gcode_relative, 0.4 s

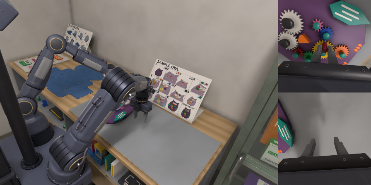R 482 -201 112, -1 -1 -100, 9 -100 1, 51. L 498 57 73, 0 0 -100, -93 -38 0, 16. Base. Camera -141 -694 799, 65 53 -55, 67 -74 7

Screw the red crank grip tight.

T2 G91 G1 X0.2 Y0.0 Z0.7 A0.2 B-0.1 C-49.9 S0.4
